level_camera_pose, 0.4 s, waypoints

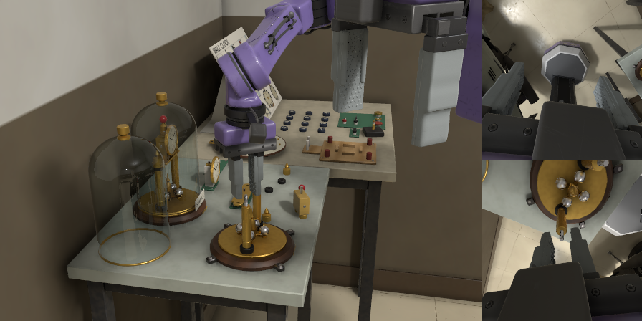R 2 403 872, 0 100 0, 92 0 40, 25. L 121 137 446, 0 100 0, -44 0 90, 94. Base. Camera 551, -1 37 93, 100 2 0
R500601468500600500592500540025 L530534362500600500456500590094 B500500500

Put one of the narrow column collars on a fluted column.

R504593485500600501584500554033
